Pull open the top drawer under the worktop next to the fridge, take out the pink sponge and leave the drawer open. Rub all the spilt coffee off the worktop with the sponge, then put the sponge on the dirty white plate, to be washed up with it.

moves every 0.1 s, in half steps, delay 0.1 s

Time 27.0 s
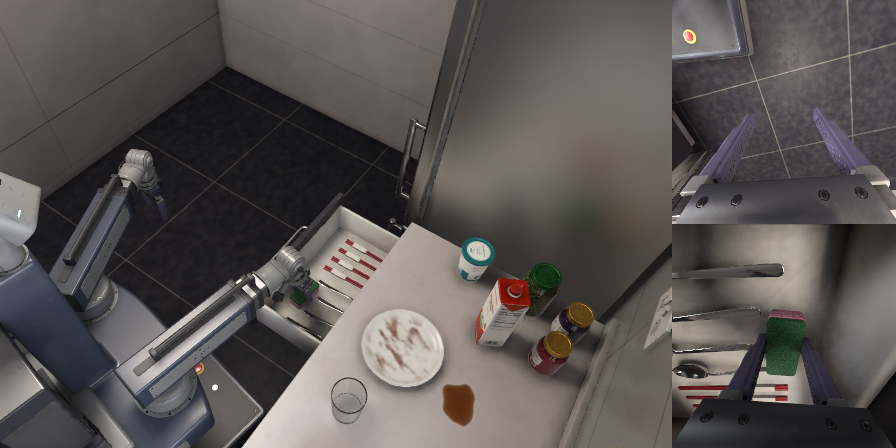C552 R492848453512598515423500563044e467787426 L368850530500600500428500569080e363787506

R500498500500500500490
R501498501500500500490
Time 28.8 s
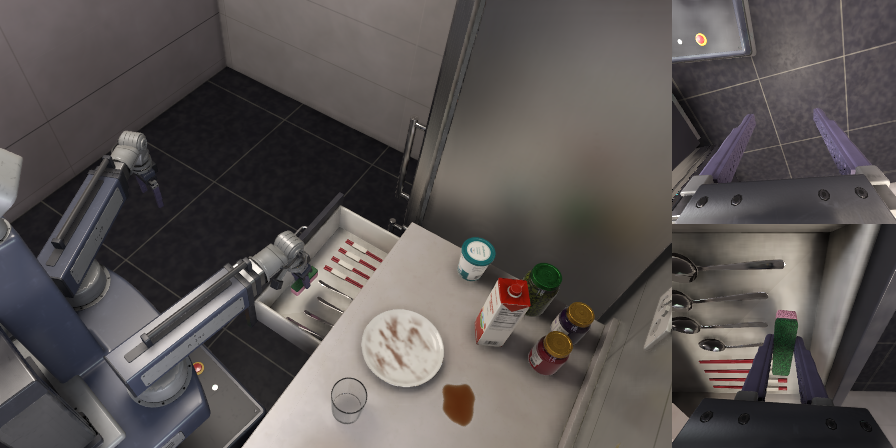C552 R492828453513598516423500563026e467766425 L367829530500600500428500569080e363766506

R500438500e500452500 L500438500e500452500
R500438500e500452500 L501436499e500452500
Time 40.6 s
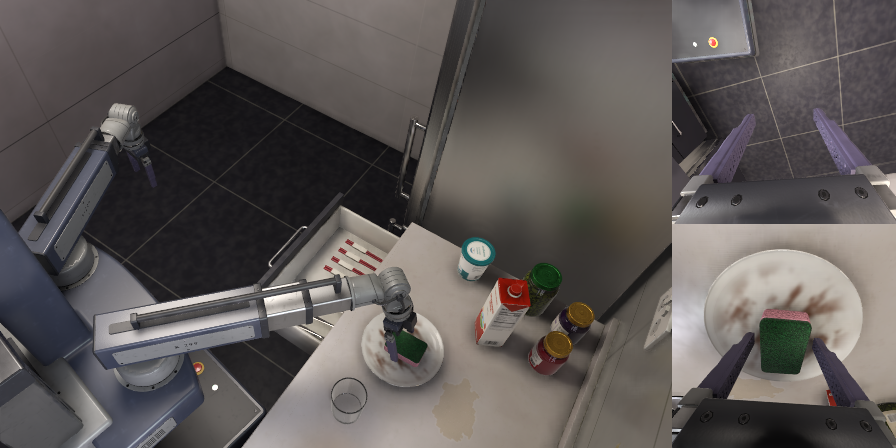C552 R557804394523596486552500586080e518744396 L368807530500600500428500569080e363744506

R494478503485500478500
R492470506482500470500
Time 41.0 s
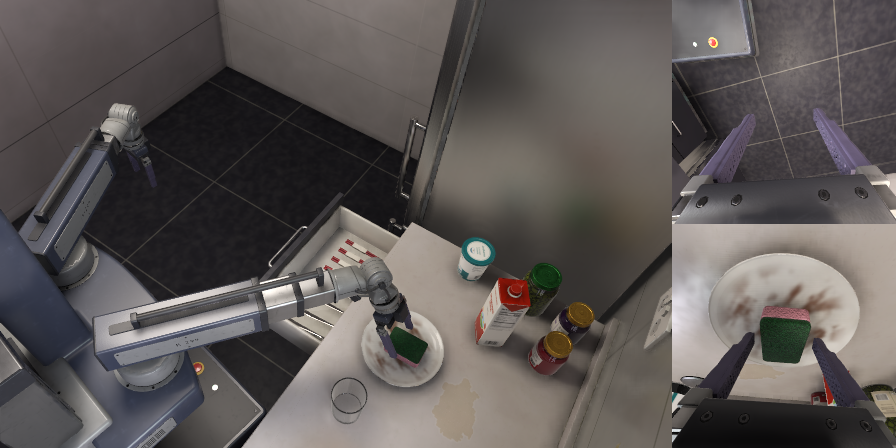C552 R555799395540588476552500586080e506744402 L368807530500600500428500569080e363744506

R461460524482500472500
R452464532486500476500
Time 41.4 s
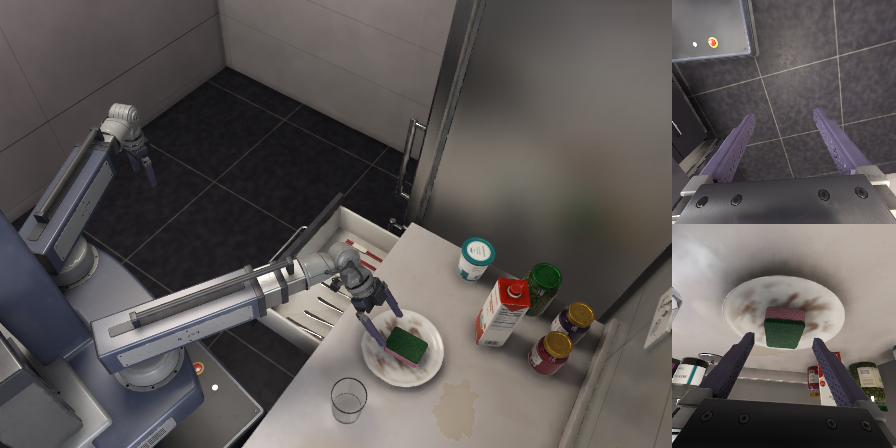C552 R547792400554577468552500586080e491744409 L368807530500600500428500569080e364744506

R485494510497500497500
hold
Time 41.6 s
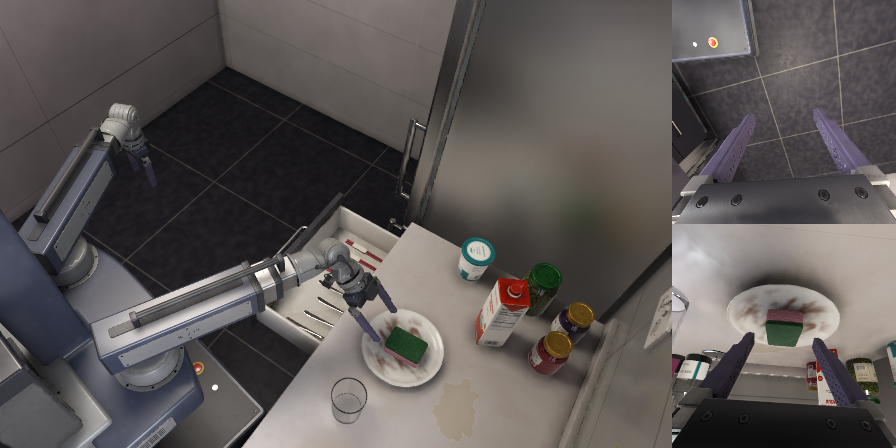C552 R545792401555576467552500586080e488744410 L368807530500600500428500569080e364744506

hold
R500500500
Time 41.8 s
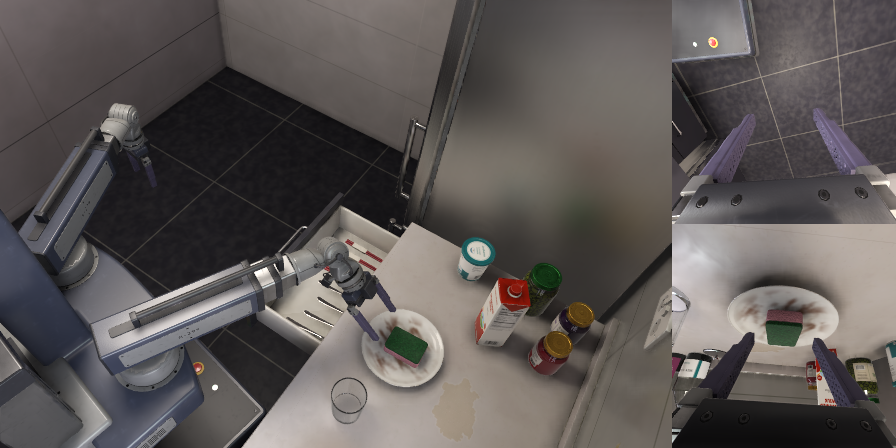C552 R545792401555576467552500586080e488744410 L368807530500600500428500569080e364744506

hold
hold
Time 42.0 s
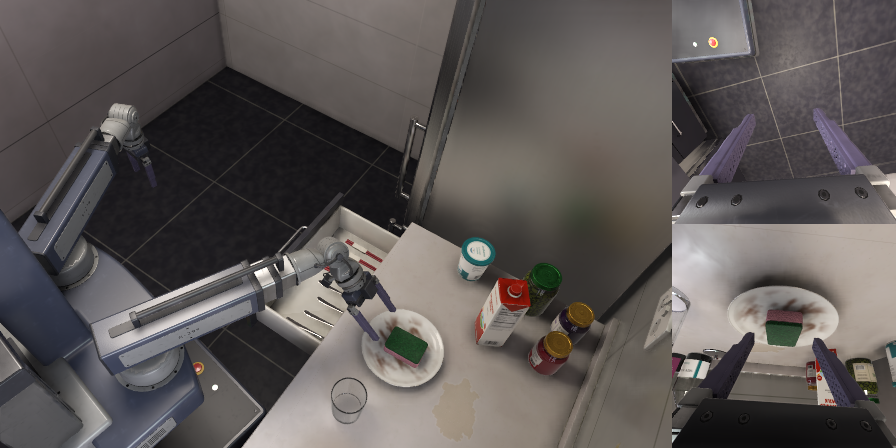C552 R545792401555576467552500586080e488744410 L368807530500600500428500569080e363744506

hold
hold
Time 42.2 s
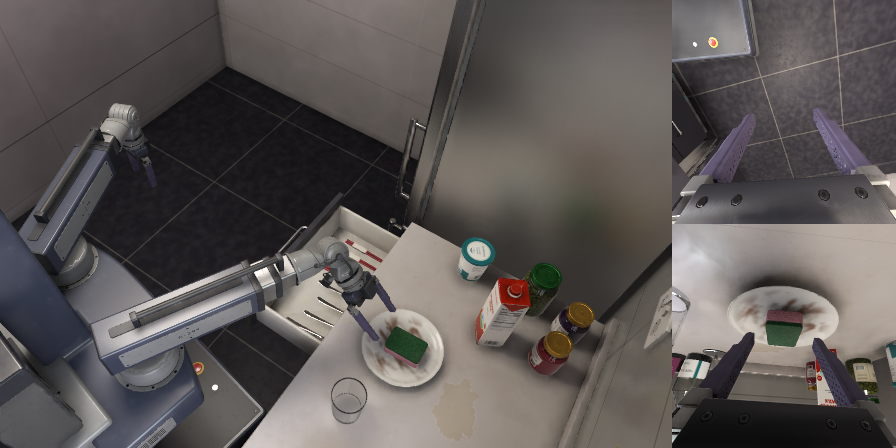C552 R545792401555576467552500586080e488744410 L368807530500600500427500569080e363744506

hold
hold
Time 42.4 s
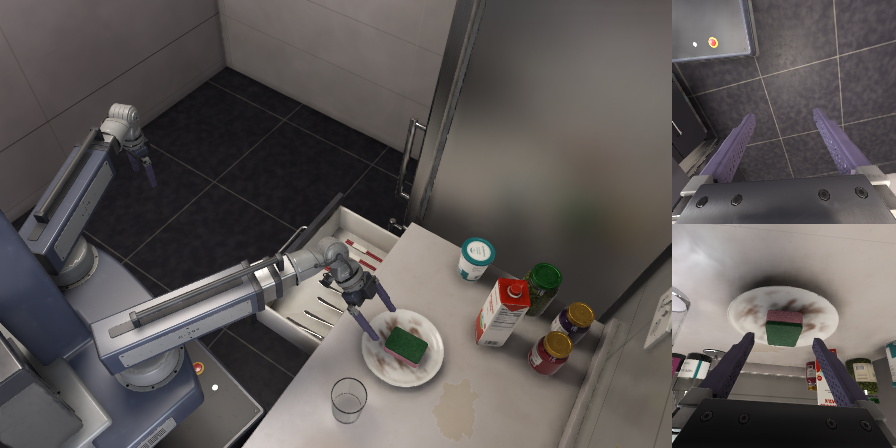C552 R545792401555576467552500586080e488744410 L368807530500600500427500569080e363744506

hold
hold
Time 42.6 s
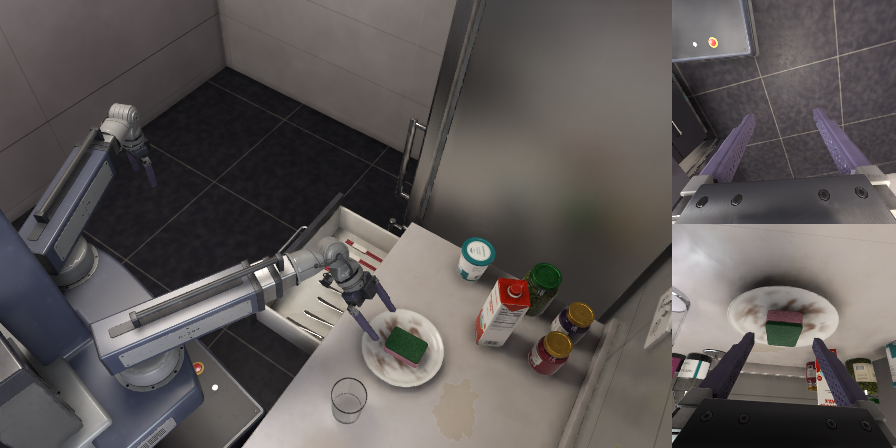C552 R545792401555576467552500586080e488744410 L368807530500600500427500569080e363744506

hold
hold
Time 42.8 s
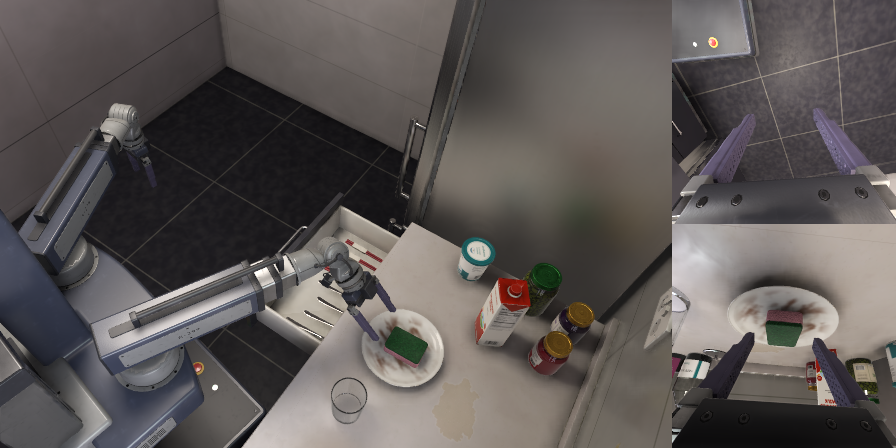C552 R545792401555576467552500586080e488744410 L368807530500600500427500569080e363744506

hold
hold
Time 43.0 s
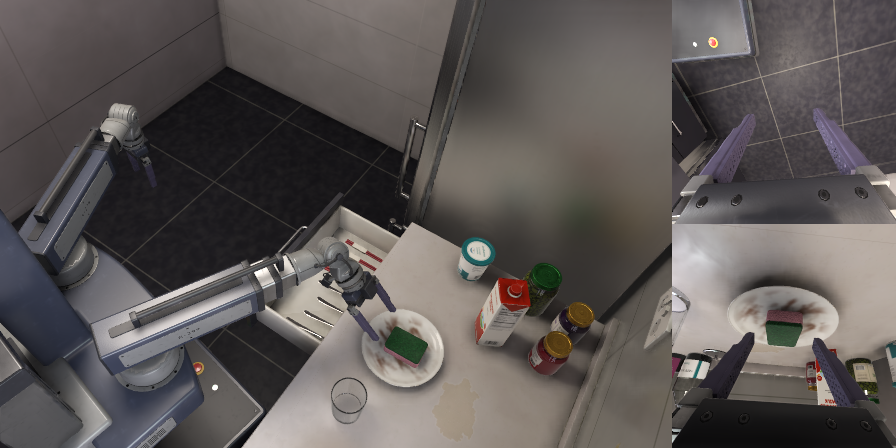C552 R545792401555576467552500586080e488744410 L368807530500600500428500569080e363744506

hold
hold
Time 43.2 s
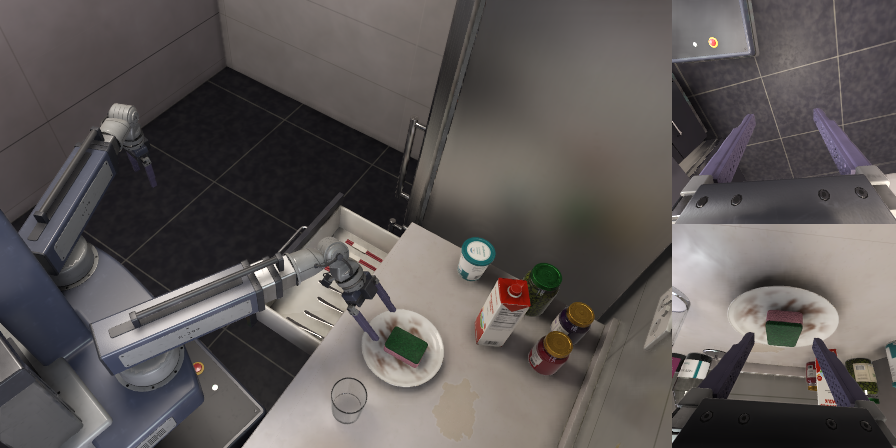C552 R545792401555576467552500586080e488744410 L368807530500600500428500569080e363744506

hold
hold
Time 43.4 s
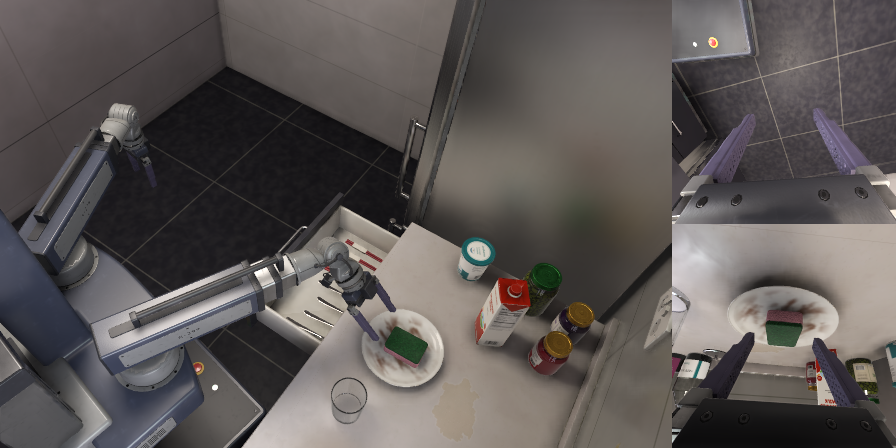C552 R545792401555576467552500586080e488744410 L368807530500600500428500569080e363744506

done
